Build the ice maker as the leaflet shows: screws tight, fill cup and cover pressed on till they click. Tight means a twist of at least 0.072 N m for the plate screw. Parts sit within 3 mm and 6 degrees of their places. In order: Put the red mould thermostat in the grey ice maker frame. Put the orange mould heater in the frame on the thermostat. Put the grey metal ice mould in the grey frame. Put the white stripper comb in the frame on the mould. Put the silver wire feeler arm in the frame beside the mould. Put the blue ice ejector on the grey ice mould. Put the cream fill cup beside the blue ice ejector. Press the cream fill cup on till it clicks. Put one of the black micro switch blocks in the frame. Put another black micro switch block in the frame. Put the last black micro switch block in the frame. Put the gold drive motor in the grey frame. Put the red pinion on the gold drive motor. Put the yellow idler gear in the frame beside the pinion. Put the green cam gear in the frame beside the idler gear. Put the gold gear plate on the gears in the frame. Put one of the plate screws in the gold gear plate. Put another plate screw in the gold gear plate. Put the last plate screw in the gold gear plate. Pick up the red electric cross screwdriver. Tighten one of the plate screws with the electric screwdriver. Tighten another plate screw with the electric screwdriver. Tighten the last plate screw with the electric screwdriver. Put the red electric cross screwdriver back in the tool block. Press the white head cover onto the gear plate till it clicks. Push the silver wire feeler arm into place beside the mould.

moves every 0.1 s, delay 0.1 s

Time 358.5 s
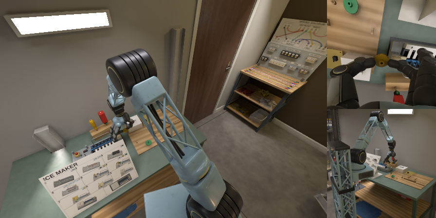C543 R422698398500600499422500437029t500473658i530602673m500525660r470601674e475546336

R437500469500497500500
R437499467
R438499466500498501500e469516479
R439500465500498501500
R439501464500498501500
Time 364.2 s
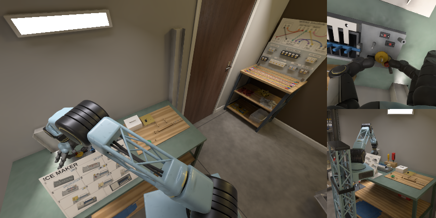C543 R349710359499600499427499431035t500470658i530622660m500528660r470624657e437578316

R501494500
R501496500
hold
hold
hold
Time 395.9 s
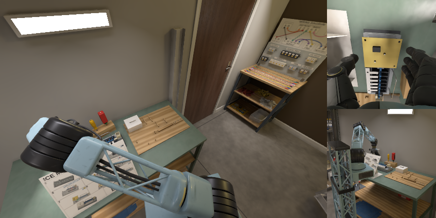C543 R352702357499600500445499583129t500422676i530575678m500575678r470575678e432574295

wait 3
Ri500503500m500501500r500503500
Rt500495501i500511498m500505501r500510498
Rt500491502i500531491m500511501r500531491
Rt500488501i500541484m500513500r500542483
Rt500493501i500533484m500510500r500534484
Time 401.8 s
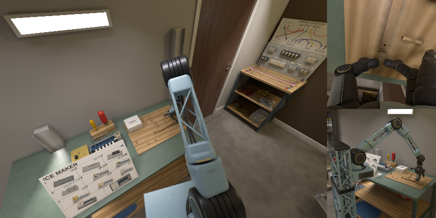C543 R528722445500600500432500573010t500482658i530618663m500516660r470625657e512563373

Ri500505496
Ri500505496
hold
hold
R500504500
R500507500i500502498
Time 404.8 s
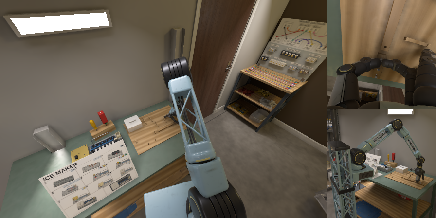C543 R528726445500600500431500572001t500486658i530613667m500511660r470610668e513565375

R500484500
R499470499i500499500r500499501
R497458498e495474481
R493446495i500498501e492467473
R487439491i500494503e491463467
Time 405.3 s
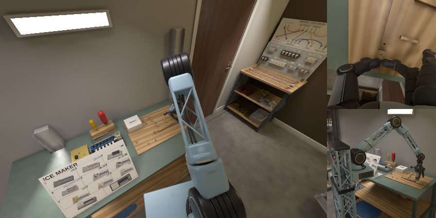C543 R527712444500600500431500572001t500486658i530613666m500511660r470606671e511554367

R480437487i500493504e489461463
R473439483e488463460
R466445478e486466459
R459452473e484470458
R452461468e483474459
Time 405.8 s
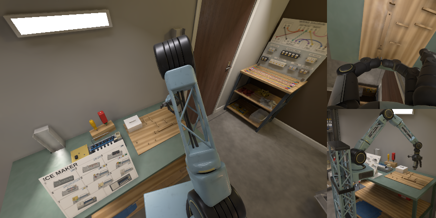C543 R515683436500600501431499572001t500486658i530606670m500511660r470605671e505536346

R447470466e483479461
R446478465e483483464
R446485465e483487468
R451491469e485491474
R459495474e487494480
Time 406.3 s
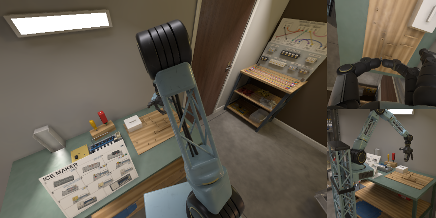C543 R488670419500600500431500572001t500486658i530606670m500511660r470605671e497527328

R471498482
R480499487499501501500
R481500488
R477500486
R466500480
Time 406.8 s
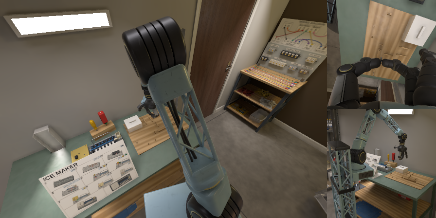C543 R476669411500600500432500573001t500486658i530606670m500511660r470605671e494526324

R456500475
R446500471
R440500471e476504480
R437500472
R436500474
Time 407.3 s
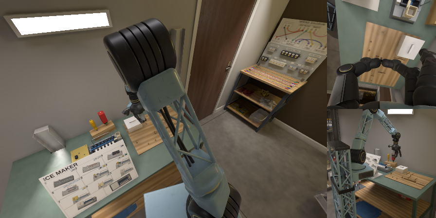C543 R453669399500600500432500573001t500486658i530606670m500511660r470605671e486526316

R436499477
R439500479
R445500483e475513490
R455500488
R469500493
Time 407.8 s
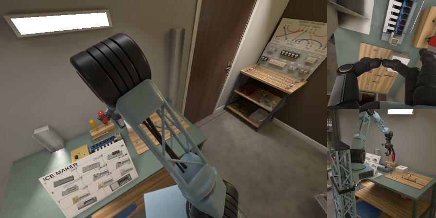C543 R422669388500600500432501573001t500486658i530606670m500511660r470605671e473531309

R479500496
R479500495
R471500494
R459502491
R449504490
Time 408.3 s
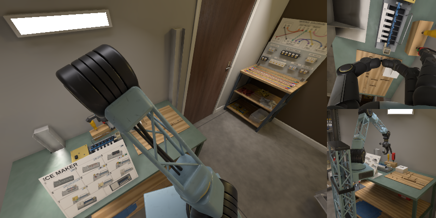C543 R407669385500600500432500573001t500486658i530606670m500511660r470605671e466536308

R440508487e468527495
R435512486
R435518486
R438524487
R444533488
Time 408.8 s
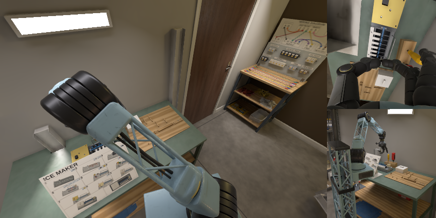C543 R378674379501600499432501573001t500486658i530606670m500511660r470605671e451551307

R451540489
R464544493
R476543496e480536502
R488537498
R494531499
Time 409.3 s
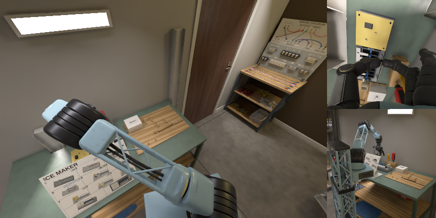C543 R355695374501600499432501573001t500486658i530606670m500511660r470605671e435576309

R499523501
R500517501
R500510501
R501506500
R501503501
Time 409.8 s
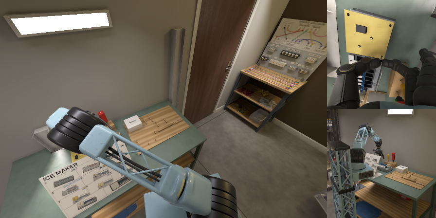C543 R354705374500600500432500573001t500486658i530606670m500511660r470605671e434580311

hold
hold
hold
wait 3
R501501500
R501503501501500499500
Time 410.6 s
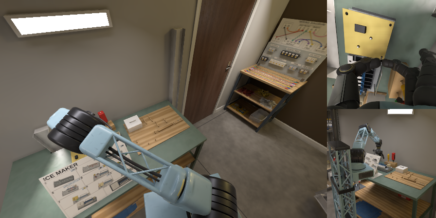C543 R354706374500600500432500573001t500486658i530606670m500511660r470605671e433580311

R501505502
R500505501
R500504501
R500503500
R500504500
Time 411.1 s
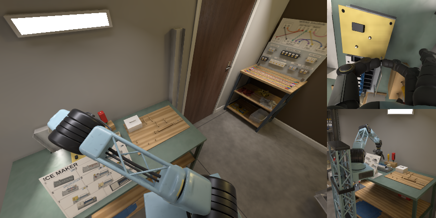C543 R354708374501600500432500573001t500486658i530606670m500511660r470605671e433582311

R500505500
R500504500
R500503500
R501502500
R501501500
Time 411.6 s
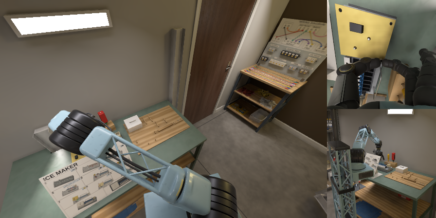C543 R354710374501600500432500573001t500486658i530606670m500511660r470605671e432583311

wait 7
Rt500501499m500498499
Rt500499500m500499500
Rm500501500
hold
Rt500498500m500502500
Rt500498500m500502500
Rt500496500i500506496m500505500r500506496
Ri500512492r500512492
Ri500513492r500515489
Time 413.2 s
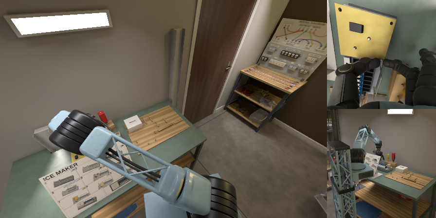C543 R354710374501600500432500573006t500484658i530607670m500514661r470606671e432583311

Ri500510493r500513491
Rt500499500i500508494r500508493
Rr500505496
R500497500
R500493500i500502498m500500499
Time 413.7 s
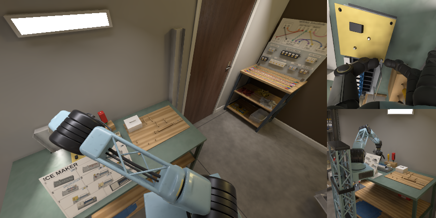C543 R354710374501600500432500573012t500482658i530623659m500517661r470623658e432583311

R501489500
R501489500
R500491500
R500494500
R500496500
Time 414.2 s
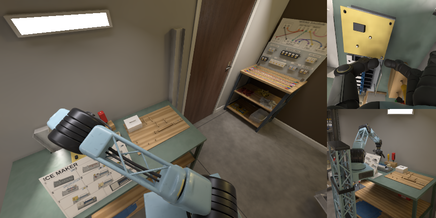C543 R354706374501600500432500573012t500482658i530625657m500517660r470624657e433581311

hold
hold
hold
R501492500m500499500
R502483501
R507469502500499500500
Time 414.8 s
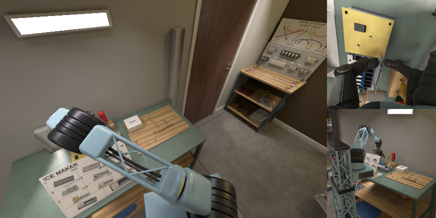C543 R354704374501600500432500573012t500481658i530625657m500517660r470624657e434580310

R516460503
R530453507500499500500
R545454510499499500500
R557462513499498500500e533451498
R563471514499497499500e534455498
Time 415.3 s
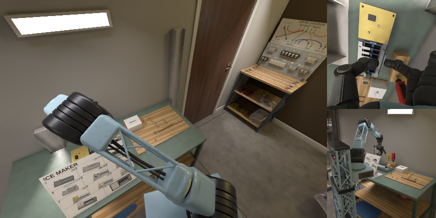C543 R365685377500600501430500572011t500481658i530625657m500516660r470624657e443562309

R567480515500497499500e534460501
R568486516500497499500e535465504
R568491516500497499500e533470506
R563494515499497499500e530475507
R552497512499497499500e524481506
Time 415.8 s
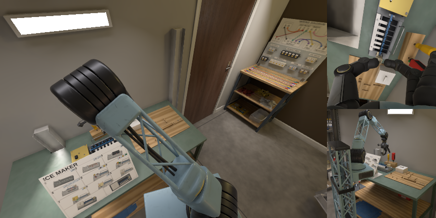C543 R398675384500600501427499568011t500481658i530625657m500516660r470624657e461542310

R541499509500497499500
R528500506500498499500
R521499505
R526500507500499499500
R536500510500498499500
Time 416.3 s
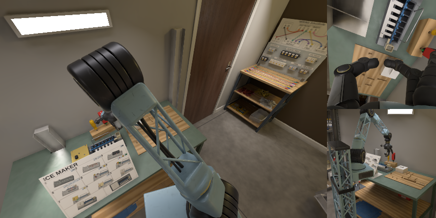C543 R417674388500600500424500565011t500481658i530625657m500516660r470624657e470535313

R550500514500497500500
R559500519500496500500e526488511
R565500523500496500500e527489514
R566500525499496500500e527491516
R566500528499496500500
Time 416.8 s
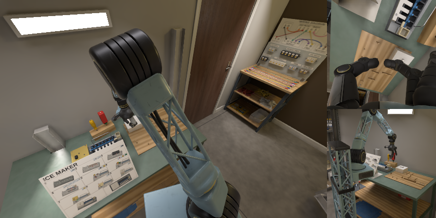C543 R442674396500600500420500561011t500481658i530625657m500516660r470624657e481529317

R565500531500496499500
R559500530500496499500
R552500528500497499500
R541500523500497500500
R530500518
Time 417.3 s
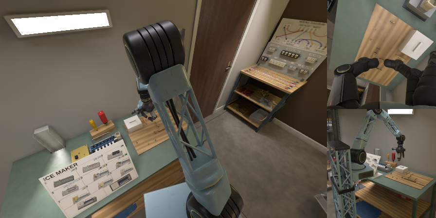C543 R475674412500600499416500555011t500481658i530625657m500516660r470624657e497528329

R522500513
R519500512500499499500e503503507
R526501517500498499500e505504510
R535502524500497500500e511506516
R547506531500497500500
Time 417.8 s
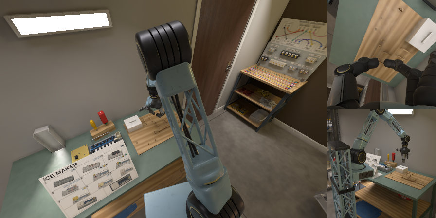C543 R486674419500600499415501552011t500481658i530625657m500516660r470624657e500529333

R555510535500497500500
R558516537500497500500
R557522537500497500500
R554530534501497500500
R549538532e519529539
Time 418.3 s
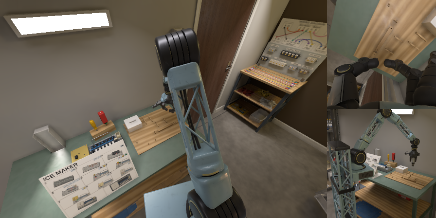C543 R512681436500600498412501547011t500481658i530625657m500516660r470624657e510536349

R541547527501498500500e515534539
R534554522
R523555515
R515550509
R507542504
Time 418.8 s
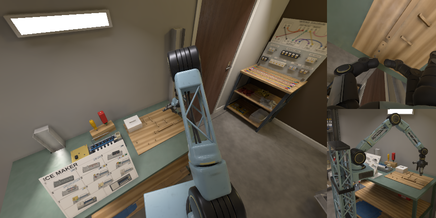C543 R532704448500600498411501545011t500481658i530625657m500516660r470624657e519553368

R503535501
R500525500501499500500
R500518500
R500511500
R500507500
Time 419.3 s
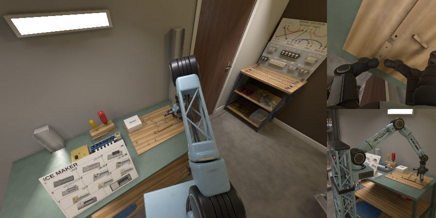C543 R534721450500600499410500544011t500481658i530625657m500516660r470624657e521563376

R499502500
hold
hold
R500500500
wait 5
R500504498500501500500
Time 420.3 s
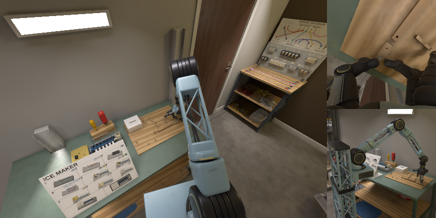C543 R534723450500600499410500544011t500481658i530625657m500516660r470624657e521564377

R501508497
R501509497
R501506499
R500503500
hold
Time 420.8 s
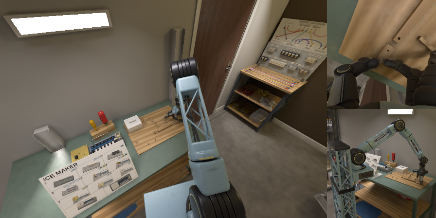C543 R535726449500600499411500545011t500481658i530625657m500516660r470624657e521566378

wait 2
Rt500503500m500497500
Rt500505500m500496500
Rm500496500
Rt500504500m500495500
Rt500504500m500495500
hold
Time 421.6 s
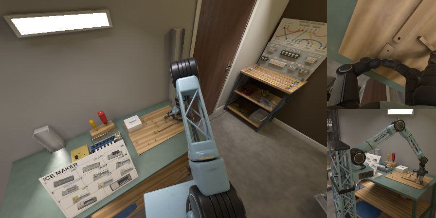C543 R535726449500600499411500545002t500486658i530625657m500512660r470624657e521566378

Rt500500499i500499501m500498499
Rt500501498i500494505m500496497r500495504
Ri500493506r500493506
Rt500503499i500493506m500495498r500493506
Ri500492506r500492506
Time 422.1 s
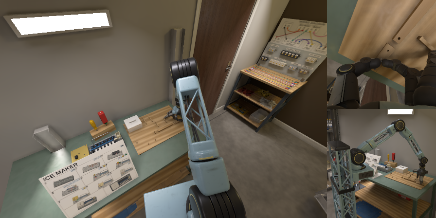C543 R535726449500600499411500545001t500486658i530621660m500510660r470621660e521566378

Ri500492506m500496498r500493505
Rt500503498i500493505r500494504
R500499500i500494504r500494504
R500493500r500494504
R500483500e496489493
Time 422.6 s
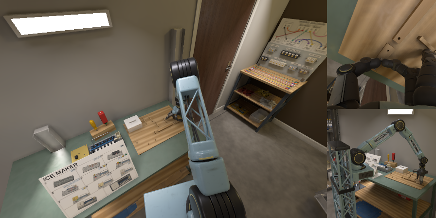C543 R535726449500600499411500545001t500486658i530610668m500510660r470611667e521566378

R500469500i500497502r500496502e495481487
R498457499
R490450493
R478449486
R462459476
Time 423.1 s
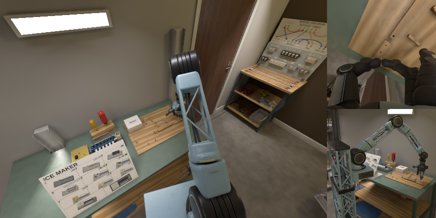C543 R532707447500600500411500545001t500486658i530606671m500510660r470605671e518552367

R450471468
R443485463e467479469
R441493462e466484471
R440499462e467489474
R441499463500500500500e469490474
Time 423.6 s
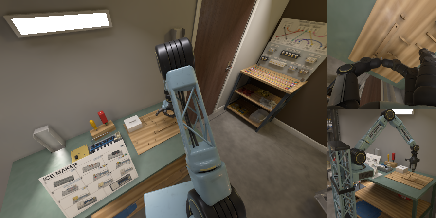C543 R509696433500600500411500545001t500486658i530606671m500510660r470605671e507542354

R441500462
R440500462
R440500463
R440500464
R439500465e469499474
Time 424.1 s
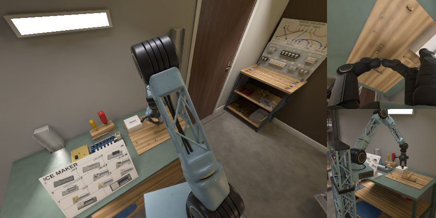C543 R479696414500600500411500545001t500486658i530606671m500510660r470605671e492537341

R438500465e468502474
R437500467e469504475
R437500469e471505476
R436500471e471507478
R435500472e471510478
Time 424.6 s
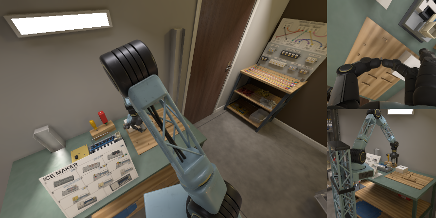C543 R448696397500600500411500545001t500486658i530606671m500510660r470605671e476538327

R435500473e471512479
R434500475e471514480
R434500476e471516482
R433500478e471519483
R433500479e472521484
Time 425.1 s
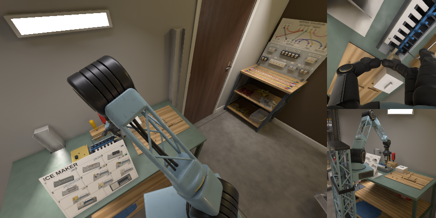C543 R414696384501600500411501545001t500486658i530606671m500510660r470605671e461545316

R432500481e472524486
R432500482e472526487
R432500482e472529489
R433500482e472532490
R433500482
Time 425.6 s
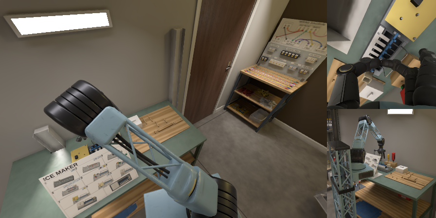C543 R380696374501600500411501545001t500486658i530606671m500510660r470605671e446558309

R433501483
R435502484
R442505485
R451507487
R463511491
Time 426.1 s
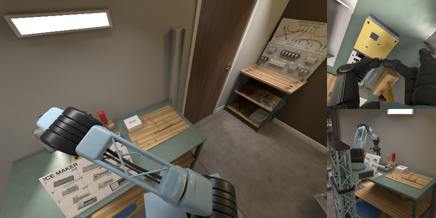C543 R347697365501600500411501545001t500486658i530606671m500510660r470605671e433578306

R473514494
R485516497
R494515499
R499511501
R500506501
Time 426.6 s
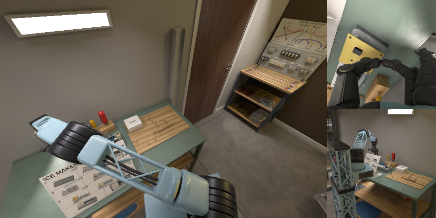C543 R334704362501600500411501545001t500486658i530606671m500510660r470605671e428593308

hold
hold
hold
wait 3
R501501500
R502503500
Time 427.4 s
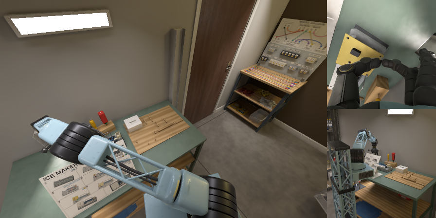C543 R334706362500600500411500545001t500486658i530606671m500510660r470605671e427594308

R502505499
R501505500
R501505500e498504498
R501504500e497504498
R500504499
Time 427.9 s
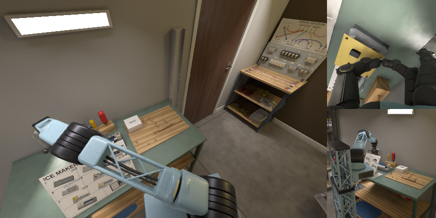C543 R335708362500600500411500545001t500486658i530606671m500510660r470605671e427595308

R500504499
R500504500
R500503500
hold
R501499500
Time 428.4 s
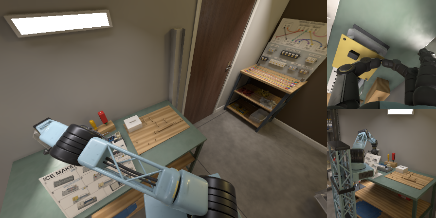C543 R335710362500600500411500545001t500486658i530606671m500510660r470605671e427596308

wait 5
Rt500502499m500497498
Rt500501500m500499500
Rt500499500m500501500
hold
Rt500498500m500501500
R500500500t500497500i500504497m500503500r500505497
Rt500496500i500511492m500505500r500512492
Ri500514490r500514491
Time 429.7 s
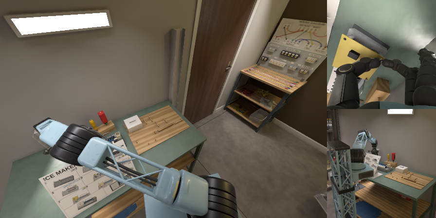C543 R335710362500600500411500545005t500484658i530608670m500513660r470607670e427596308

Ri500513490r500512491
Ri500509493r500508493
Rr500504496
Ri500503497
Rr500505496
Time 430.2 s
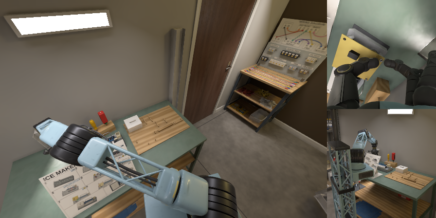C543 R335710362500600500411500545011t500482658i530624658m500516661r470619662e427596308

Rr500505496
R500498500r500505496
R500494500r500504497
R501490500
R501489500
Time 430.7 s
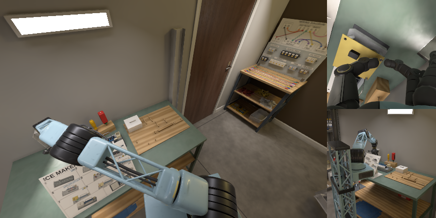C543 R335709362500600500411500545011t500482658i530624657m500516661r470623658e427596307

R501491500
R500494500
R500496500
R500497500
hold
